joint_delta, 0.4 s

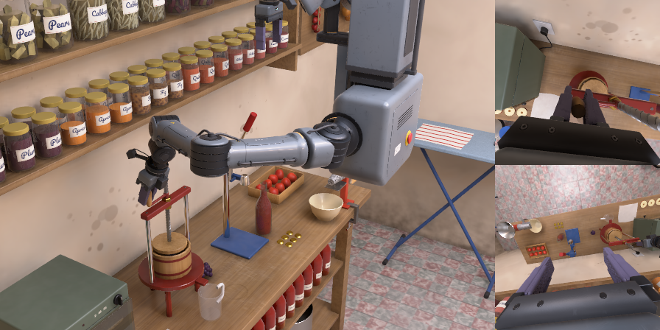R joints 158 7 -139 73 79 110 -64, 390 -41 1765, 0 0 -100, 0 100 0, 94. L joints 102 60 -107 95 -65 -7 -56, 588 379 1333, 38 -1 -92, -1 -100 0, 24. Torso joints 752. Base. Camera -547 1627 2267, 47 -77 -44, -85 -52 0

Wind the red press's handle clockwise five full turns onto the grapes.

R500500499500501500500500 L480351495323521537489497 B500500500
